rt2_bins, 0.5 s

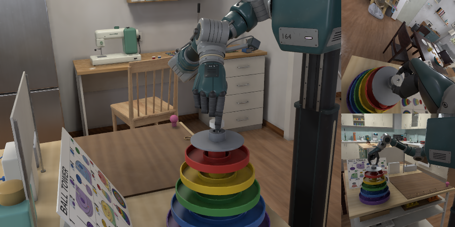R 563 83 305, -1 1 -100, 77 64 0, 17, tips 15 25 124, 15 68 125, 6 45 63, -10 43 56, -22 42 51. Base. Camera 1191 637 616, -62 -71 -33, -74 67 -5

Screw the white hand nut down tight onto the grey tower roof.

0 127 129 123 128 128 128 248 126 111 132 126 146 133 128 128 129 128 128 130 127 128 129 128 128 128
